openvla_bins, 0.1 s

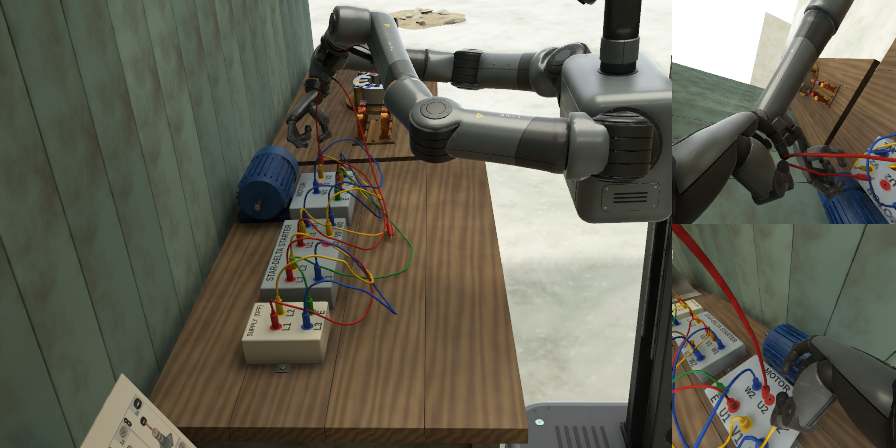R -55 -189 1796, 33 94 -2, -93 33 -17, 13, tips 17 26 108, 26 67 109, 6 44 75, -13 41 66. L -26 -328 1679, -43 65 62, -17 62 -76, 0, tips 18 -37 108, 24 -53 110, 6 -45 64, -14 -43 57. Base. Camera 814, -10 -88 -47

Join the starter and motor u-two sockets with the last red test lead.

130 132 127 129 127 129 35 128 128 128 128 128 128 128 128 128 128 128 128 128 128 128 128 128 128 1 128 128 128 128 128 128 128 128 128 128 128 128 128 128 128
